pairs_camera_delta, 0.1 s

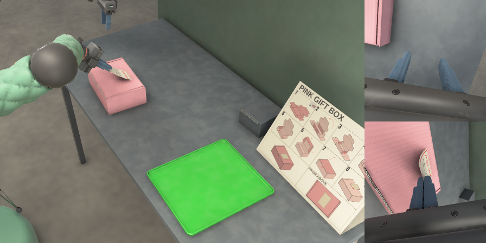R -306 -222 1650, 64 30 71, 62 -75 -23, 0. L -351 -447 1829, -15 79 59, -47 -59 66, 50. Base. Camera 1077, -1 -75 -66

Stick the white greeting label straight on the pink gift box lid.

R: position x=-8 y=+19 z=+10 rotation rx=-0.1 ry=+0.0 rz=+0.1 | L: position x=+0 y=+0 z=+0 | base forward=+0 left=+0 turn_left=+0.0
